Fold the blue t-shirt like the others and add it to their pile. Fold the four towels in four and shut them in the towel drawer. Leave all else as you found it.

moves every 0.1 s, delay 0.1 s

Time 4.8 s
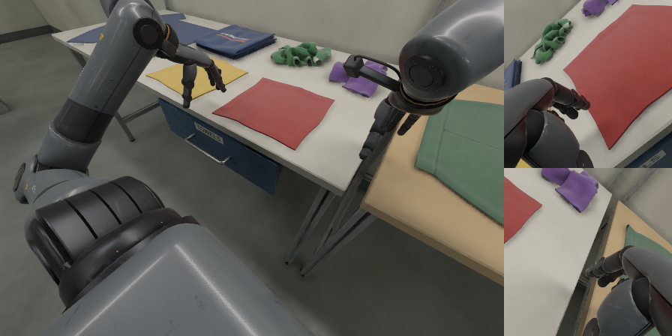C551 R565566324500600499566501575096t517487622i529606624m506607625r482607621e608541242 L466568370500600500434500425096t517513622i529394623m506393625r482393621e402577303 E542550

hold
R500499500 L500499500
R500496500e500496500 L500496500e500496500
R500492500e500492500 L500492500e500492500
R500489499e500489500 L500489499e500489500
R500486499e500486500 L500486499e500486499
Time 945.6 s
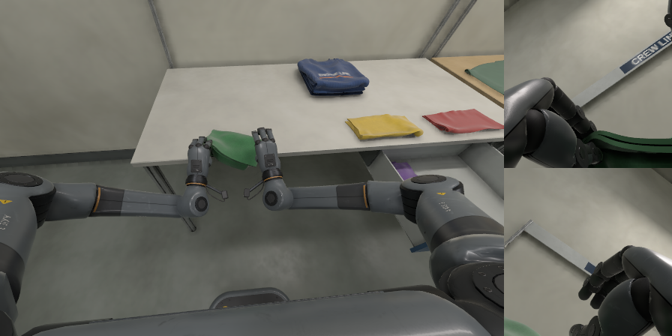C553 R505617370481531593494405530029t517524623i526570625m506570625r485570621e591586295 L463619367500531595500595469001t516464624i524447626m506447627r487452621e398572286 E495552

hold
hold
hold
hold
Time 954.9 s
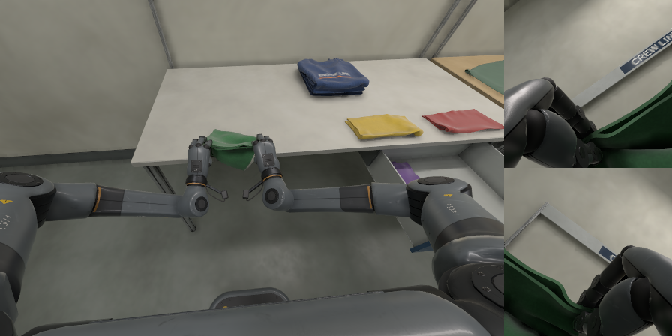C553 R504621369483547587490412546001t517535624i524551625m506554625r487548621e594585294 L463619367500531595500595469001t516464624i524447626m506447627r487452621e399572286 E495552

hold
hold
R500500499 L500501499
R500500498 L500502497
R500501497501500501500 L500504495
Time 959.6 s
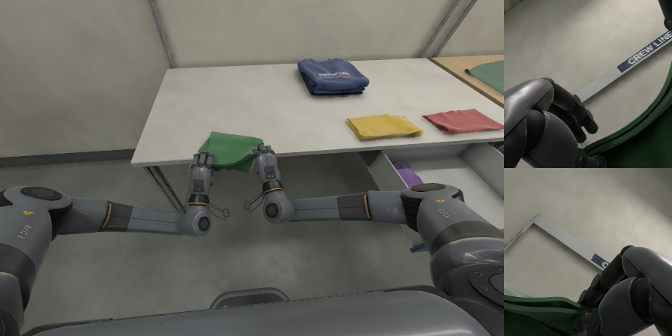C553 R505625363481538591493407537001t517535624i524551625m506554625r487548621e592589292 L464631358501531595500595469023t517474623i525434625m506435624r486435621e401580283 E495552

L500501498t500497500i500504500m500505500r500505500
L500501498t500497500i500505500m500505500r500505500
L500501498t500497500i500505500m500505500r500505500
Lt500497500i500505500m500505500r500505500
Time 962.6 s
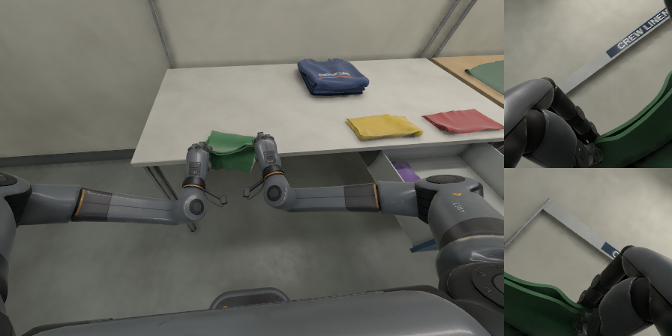C553 R504618368483553583489415552001t517535624i524551625m506554625r487548621e596583294 L463619362501550587499587450000t516465624i524449625m506450626r487452621e393566283 E495552

R500492505493500499500 L500487508491499500500
R500491505494500499500 L499487508491499500500t507457476
R499492504495500499500t506543476e502490504 L499489507492500500500
R500493504495500498500 L499490507494500500500
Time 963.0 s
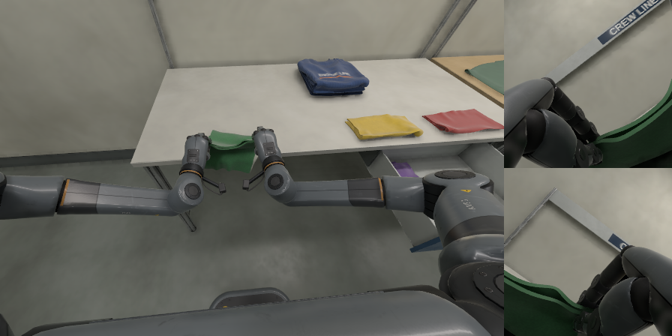C553 R504615370484560578488420559001t517535624i524551625m506554625r487548621e597579295 L463614365500560580500580440000t516465624i524449625m506450626r487452621e390560282 E495552

R500495503496500499500 L499492505495500500500
R500497502497500499500 L500494504497500500500
hold
R500499500500500500500
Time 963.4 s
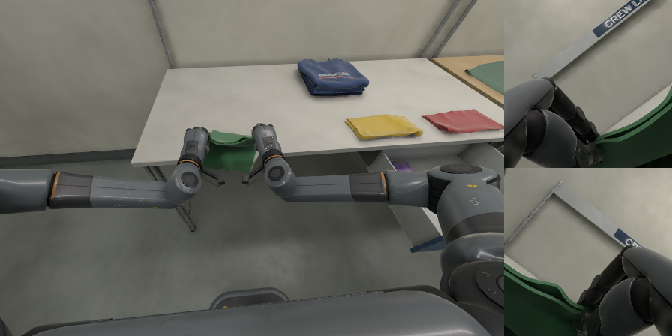C553 R504613371485564575487423563001t517535624i524550625m506554625r487548621e598577296 L463612367500564577499577436000t516465624i524449625m506450626r487452621e390557281 E495552

hold
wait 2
R500497502499500500500 L500497502498500500500
R499492504497501499500 L499493504496500500500
R499487507495501498500 L499489507495499501500e499487501
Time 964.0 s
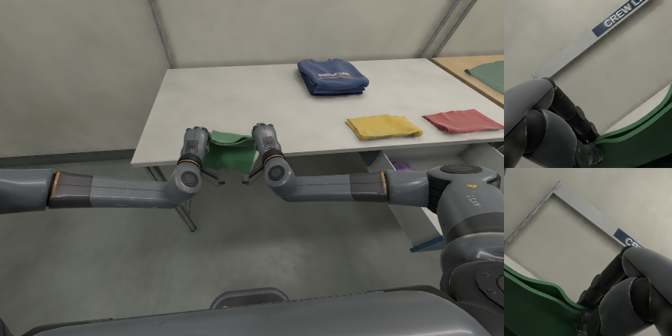C553 R504612371485565575487424563001t517535624i524550625m506554625r487548621e598577296 L463611367500566575499575434000t516465624i524449625m506450626r487452621e389556281 E495552

R500484509494501497500 L499485509494499501500e500484502
R500481510493501497500 L499483510493499501500
R500478511492501497500 L498480511492498502500
R499478509492501497500 L498480509492498502500
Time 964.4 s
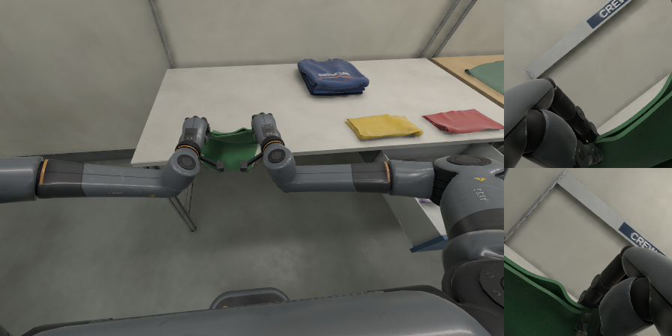C553 R504605375489572568485431571001t517535624i524550625m506554625r487548621e598571299 L462605371498573569499569427000t516464624i524449625m506450626r487453621e389549282 E495552

R499477508492502497500e497481509 L500479508492499501500
R500477506492502497500e498480508 L499479507492499501500
R500477505492501497500e498481507 L499478505492499501500
R500477504492501498500e498482506 L499477503492499500500
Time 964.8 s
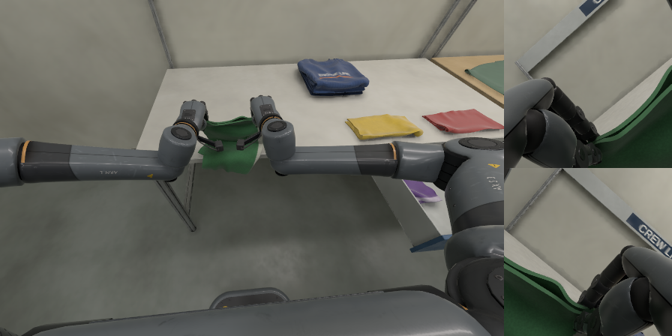C553 R504596378494580559484441579001t516535624i524550625m506554625r487548621e597563302 L462596374495581559499559419000t516464624i524449625m506450626r487453621e389541281 E495552

R501476503492501500500e500481504 L499477502492499499500
R500475502492500500500 L499476503492499498500
R500477502492500500500 L499476503492500498500
R501476503492500500500 L499475502492500499500e502479496
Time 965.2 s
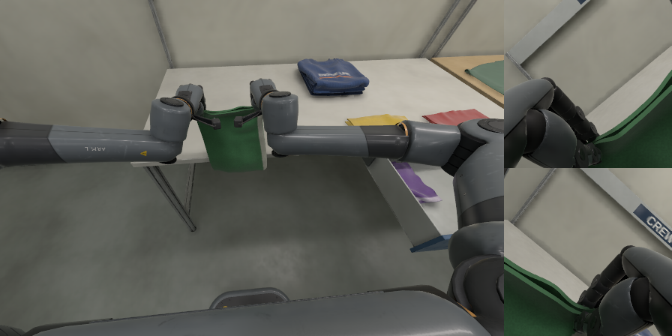C553 R504586379494587549484451586001t516535624i524550625m506554625r487548621e596555304 L461586375497587549501549413000t516464624i524449625m506450626r487453621e389534280 E495552

R501476502492500500500 L500476502493500499500e503479497
R501476501493500500500 L500476502493499498500
R501478501493500499500 L499477501493499499500
R500478499493500499500 L500477499494500499500
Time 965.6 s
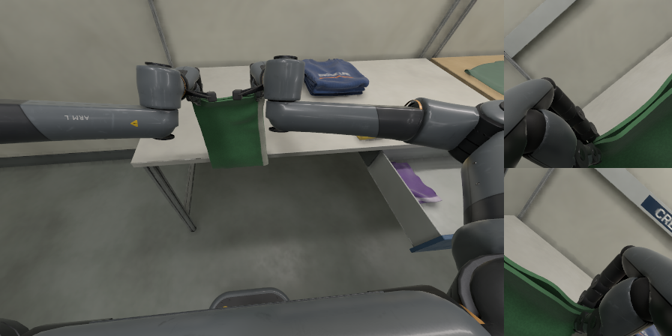C553 R504576380494592539484461591001t516535624i524550625m506554625r487548621e595548305 L461577376498592538502539408000t516464624i524449625m506450626r487453621e391526278 E495552

R500477497494500499500 L500477497494500499500
R501478495495500499500 L500477494495500500500
R502478493495500499500 L500478493495500500500
R502479491495500500500 L501479491495500499500
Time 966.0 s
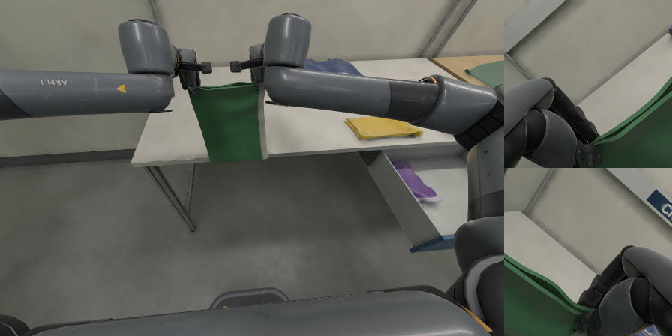C553 R504567378495595530484469594001t516535624i524550625m506554625r487548621e594543305 L461567374499595531502531405000t516464624i524450625m506450626r487453621e391521276 E495552

R502479490495500500500e500484499 L500479490495500499500e503486493
R501481489495500499500 L500481489495500500500
R501483490496500499500 L501483490495500500500
R501487492497500499500 L500486492496500500500
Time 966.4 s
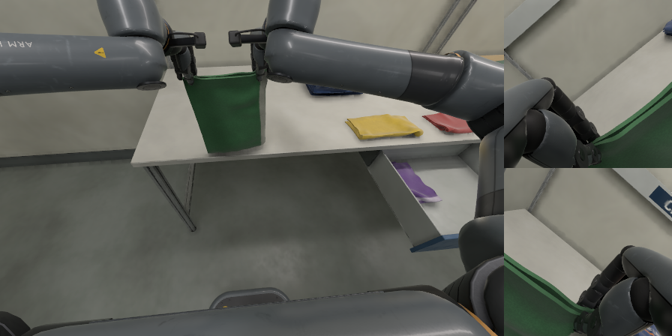C553 R505558373496597523484476596001t516535624i524550625m506554625r487548621e594537305 L462558369500597523502523403000t516464624i524450625m506450626r487453621e392516274 E495552

R501491494497500499500 L500490495
R501496497 L500495497499500500500
hold
hold
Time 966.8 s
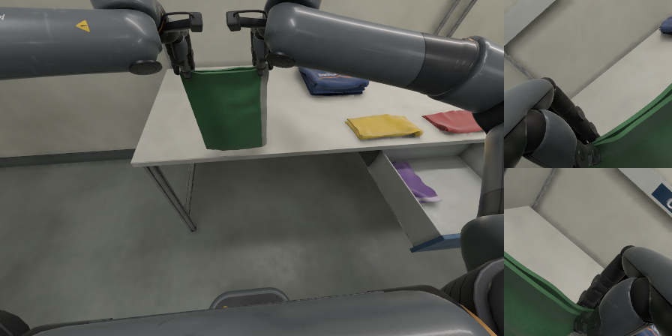C553 R505555371496598520483480596001t516535624i524550625m506554625r487548621e594536305 L462555367500598520502520402000t516464624i524450625m506450626r487453621e392515273 E495552

hold
hold
hold
hold
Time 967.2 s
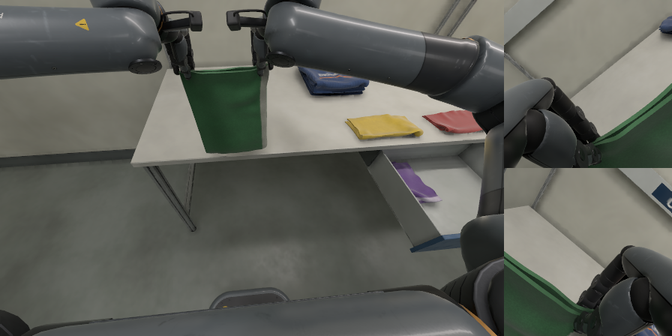C553 R505555371496598520483479596001t516535624i524550625m506554625r487548621e594536305 L462555367500598520502520402000t516464624i524450625m506450626r487453621e392514273 E495552

hold
R501500496 L501500496
R502500492499500500500 L502501491499500500500
R503500486 L503500486498500500500
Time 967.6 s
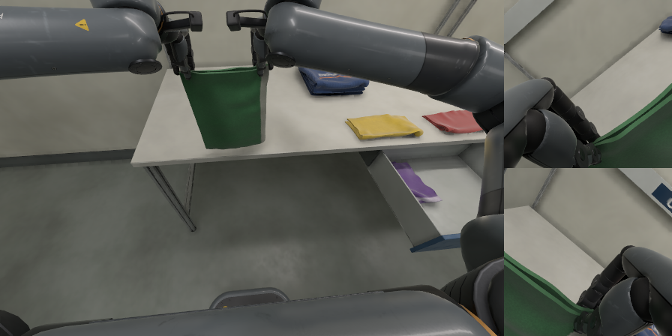C553 R505555370496598520484480597001t516535624i524550625m506554625r487548621e595535304 L462555366500598520502520402000t516464624i524450625m506450626r487453621e391514272 E495552

R503500482498500500500 L504500483498500500500
R504501479497501500500 L505500480498499500500
R504502478497500499500 L505501478497499500500
R504501479497500499500 L505501479497500500500
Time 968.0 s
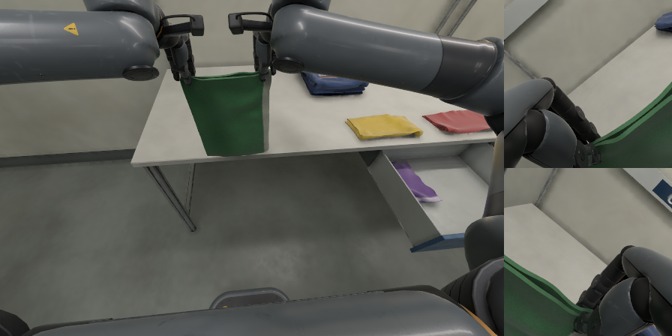C553 R507556362496598517484482597001t516535624i524550625m506554625r487548621e598535302 L464556358500598517503517402000t516464624i524450625m506450626r487453621e390514269 E495552

R503500482 L505501481
R502501486498500500500 L504501485498500500500
R502501490 L502501490
R501500495e502495497 L501500495
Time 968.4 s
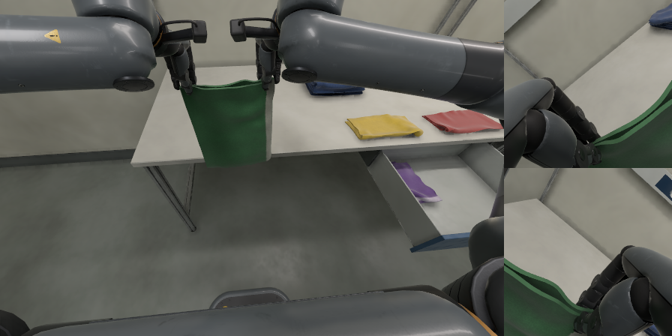C553 R508556355496599515484485598001t516535624i524550625m506554625r487548621e600535300 L466556351500599515503515401000t516464624i524450625m506450626r487453621e389514267 E495552

L501500499499500500500
L500500500
hold
hold
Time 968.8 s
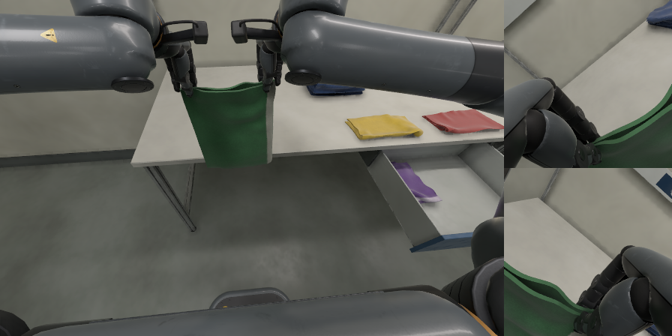C553 R508556354496599514484485598001t516535624i524550625m506554625r487548621e600534299 L466556350500599514503514401000t516464624i524450625m506450626r487453621e389513267 E495552

B500500503
B499500509
B497500516
B496500524
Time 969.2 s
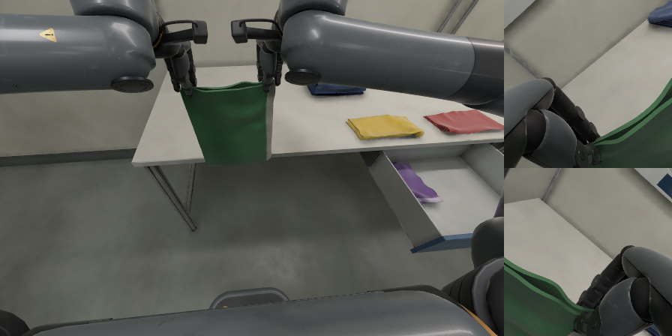C553 R508556354496599514484485598001t516535624i524550625m506554625r487548621e599534300 L466556350500599514503514401000t516464624i524450625m506450626r487452621e388513266 E495552

B495500530
R499499499 B495500537
L499500499 B494500542
R499500500 B493500547
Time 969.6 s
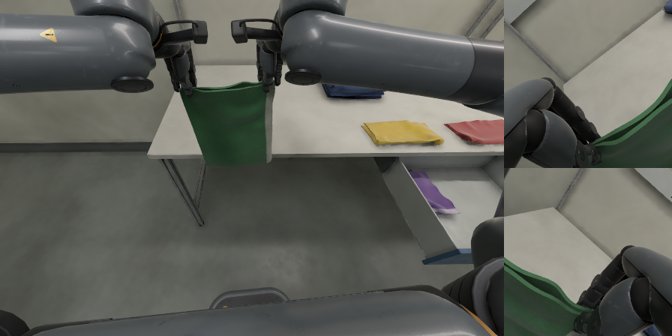C553 R508556354496599514484485598001t516535624i524550625m506554625r487548621e599534301 L466556350500599514503514401000t515464624i524450625m506450626r487453621e388513265 E495552

B491500552
L499499499 B491500558
B490499563
B489499568
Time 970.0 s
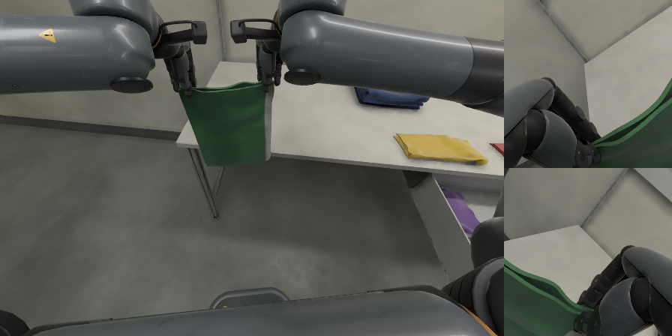C553 R508556354496599514484485598000t517535624i524550625m506554625r487548621e598534301 L465556350500599514503514401000t515464624i524450625m506450626r487452621e387514263 E495552

R499500500 B489499572
R499499499 B489499574
B488499578
B487499580
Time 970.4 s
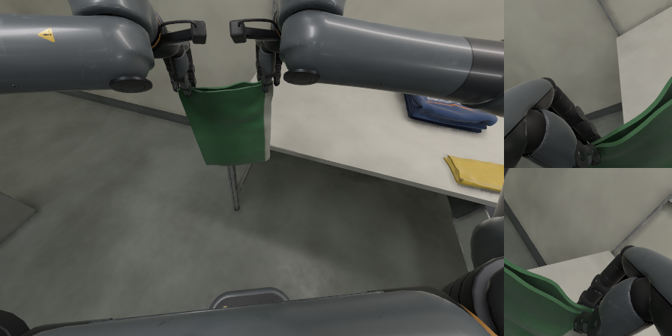C553 R508556354497599514484486598000t517535624i524550625m506554625r487548621e597534302 L465556350500599514503514401000t515464624i524450625m506450626r487452621e387514263 E495552

B487499582
L499499499 B487499584
B487499585
B487499585
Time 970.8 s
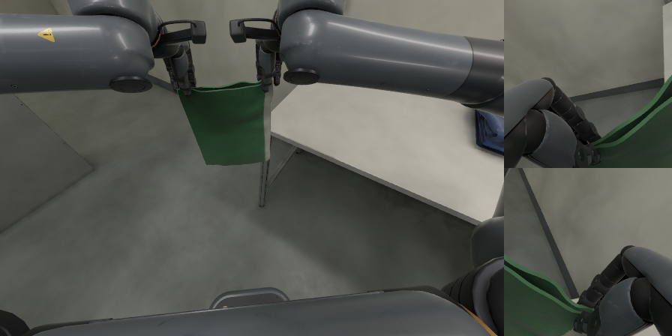C553 R508556354497599514484486598000t517535624i524550625m506554625r487548621e597534302 L465556350500599514503514401000t515464624i524450625m506450626r487452621e387514262 E495552

B487499584
B487499583
B487499583
B487499581
